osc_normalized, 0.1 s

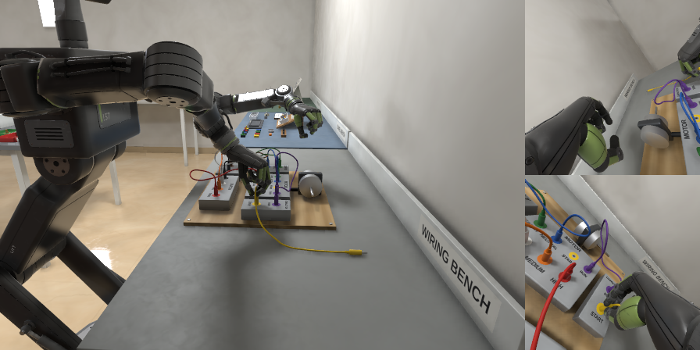R 462 4 72, 6 -10 -99, 99 9 5, 0, tips 16 39 124, 24 52 125, 6 54 123, -10 41 61, -21 40 55. L 628 264 168, 26 -41 -87, -47 74 -48, 11, tips 17 -29 106, 17 -66 108, 6 -43 74, -10 -40 66, -21 -39 59. Base. Camera 540 -813 407, -6 94 -33, 100 7 0

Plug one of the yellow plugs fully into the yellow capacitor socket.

[0.000, 0.000, 0.000, 0.000, 0.000, 0.000, 0.51, 0.000, 0.000, 0.000, 0.001, 0.019, 0.004, -0.001, 0.014, 0.007, 0.000, 0.000, 0.000, 0.000, 0.000, 0.000, 0.000, 0.000, 0.000, 0.000, 0.000, 0.000, 0.77, 0.000, 0.000, 0.000, 0.000, 0.000, 0.000, 0.000, 0.000, 0.000, 0.000, 0.000, 0.000, 0.000, 0.000, 0.000, 0.000, 0.000, 0.000]
